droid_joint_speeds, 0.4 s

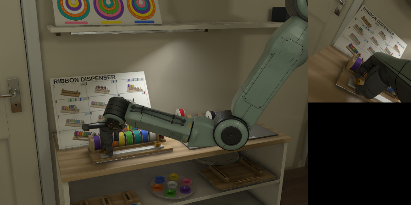R joints -42 21 82 -44 -82 64, 630 294 44, 18 -9 -98, 89 -41 20, 6, tips 11 38 148, 27 73 150, 8 53 84, -13 50 76. Torso joints 672. Base. Camera -320 851 542, 74 -61 -28, -64 -77 0

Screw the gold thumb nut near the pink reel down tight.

[0.00, 0.00, 0.00, 0.00, 0.00, 0.00, 0.92, -0.001, -0.034, 0.006, -0.011, 0.034, 0.008, 0.000, 0.000, 0.000, 0.000, 0.000, 0.000, 0.000, 0.000, 0.000, 0.000]
